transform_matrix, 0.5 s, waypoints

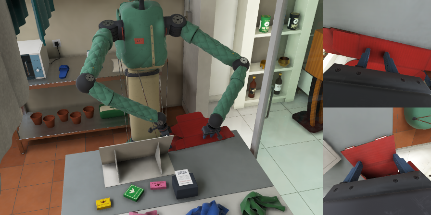R 643 52 797, -1 26 -96, -100 -4 0, 88. L 675 316 822, -42 -4 -91, 9 -100 0, 40. Base. Camera 2221 -293 2138, -82 16 -55, 20 98 -2
right matrix: 0.036 -0.999 -0.010 0.643 -0.964 -0.038 0.265 0.052 -0.265 0.000 -0.964 0.797; gripper: 0.088
left matrix: 0.902 0.092 -0.422 0.675 0.083 -0.996 -0.041 0.316 -0.424 0.002 -0.906 0.822; gripper: 0.040
base: 0.000 0.000 0.000

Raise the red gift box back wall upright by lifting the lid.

right matrix: 0.035 -0.999 -0.012 0.644 -0.966 -0.037 0.256 0.049 -0.257 0.003 -0.967 0.783; gripper: 0.090
left matrix: 0.903 0.095 -0.419 0.671 0.086 -0.995 -0.041 0.315 -0.421 0.001 -0.907 0.810
base: 0.000 0.000 -0.001
